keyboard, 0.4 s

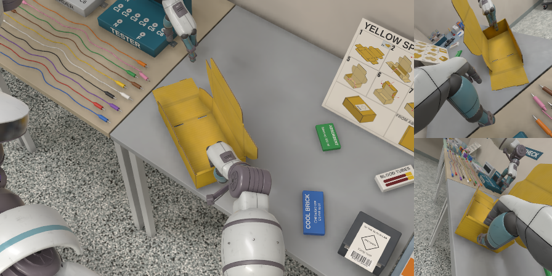R 27 1425 807, -7 98 20, -34 -21 92, 0, tips 22 44 153, 24 69 155, 9 56 79. L -83 1382 1229, -2 100 0, -67 -1 74, 61, tips 21 -2 153, 21 -113 155, 9 -54 93. Base. Camera 1483, 0 84 54, 100 0 0

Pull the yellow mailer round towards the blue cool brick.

L> x1 B 3 -69 4.4
